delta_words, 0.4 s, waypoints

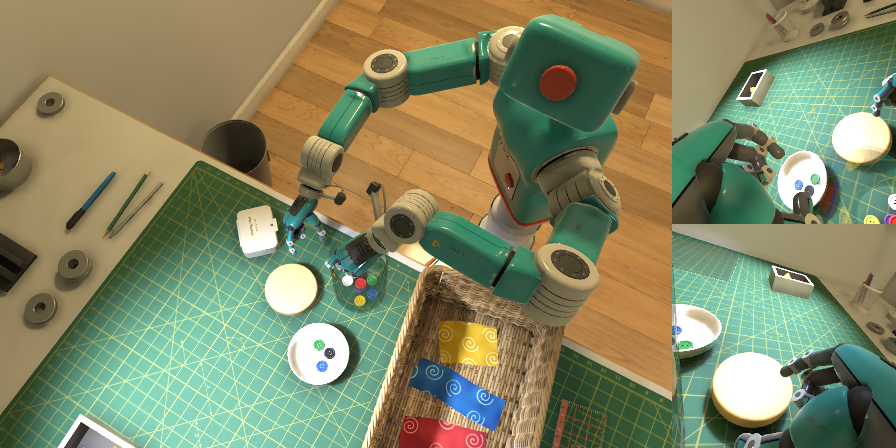R -103 959 406, 22 83 -52, -87 -8 -49, 32, tips 10 2 82, 10 60 83, 4 29 49, -7 26 44, -14 26 39. L -24 839 332, -10 98 19, 88 0 48, 18, tips 10 -12 72, 11 -50 73, 4 -29 49, -6 -26 44, -14 -26 39. Camera 1060, -5 91 42, 100 5 0

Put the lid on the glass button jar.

R left 10 down 55 near 25 tipnear 2 ccw 1t500500500i500500500m500500499r500500500l500500500 L right 0 close 1t500500500i500500500m500500500r500500500l500500501
